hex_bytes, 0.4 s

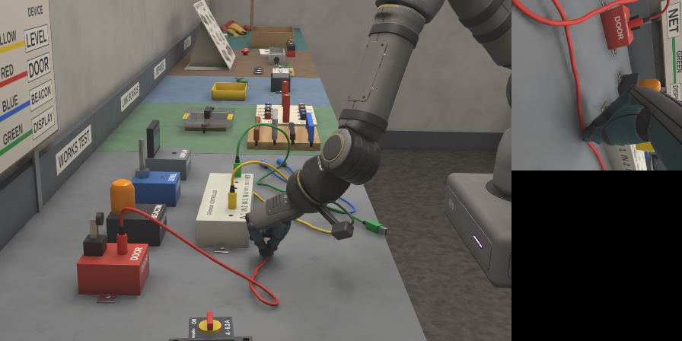R 23 417 948, -1 88 47, -100 -1 0, 0, tips 13 37 105, 14 44 106, 6 38 53. Base. Camera 1290, 0 29 96, 100 -1 0

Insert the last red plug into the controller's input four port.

9206457666CF80C5B9FFF800800800800800800800800800800800800
